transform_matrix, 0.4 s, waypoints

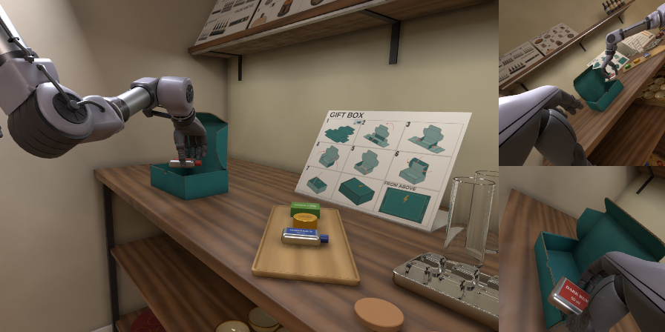R 504 -377 117, 8 2 -100, 96 25 8, 41, tips 15 18 124, 23 73 125, 5 74 125, -13 74 122, -33 68 109. L 395 140 208, 25 -36 -90, -51 74 -44, 96, tips 15 12 123, 26 -106 124, 5 -107 126, -16 -106 122, -40 -103 103. Base. Camera -292 -847 266, 93 32 -18, 33 -94 1
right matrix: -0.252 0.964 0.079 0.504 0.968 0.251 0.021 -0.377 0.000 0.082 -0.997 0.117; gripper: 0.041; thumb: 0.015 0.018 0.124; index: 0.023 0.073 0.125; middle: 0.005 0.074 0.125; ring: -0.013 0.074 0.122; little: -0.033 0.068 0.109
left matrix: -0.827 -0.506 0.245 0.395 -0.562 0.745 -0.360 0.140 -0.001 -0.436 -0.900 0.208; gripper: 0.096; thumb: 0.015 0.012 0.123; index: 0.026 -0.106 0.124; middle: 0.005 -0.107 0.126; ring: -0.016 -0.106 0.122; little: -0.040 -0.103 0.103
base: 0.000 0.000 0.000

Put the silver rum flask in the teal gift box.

right matrix: 0.148 0.984 0.101 0.555 0.989 -0.147 -0.019 -0.277 -0.004 0.102 -0.995 0.116; gripper: 0.026; thumb: 0.017 0.043 0.118; index: 0.022 0.061 0.122; middle: 0.005 0.066 0.123; ring: -0.013 0.070 0.121
left matrix: -0.827 -0.505 0.245 0.395 -0.562 0.744 -0.362 0.140 0.000 -0.437 -0.899 0.208; index: 0.026 -0.106 0.125; ring: -0.016 -0.107 0.122
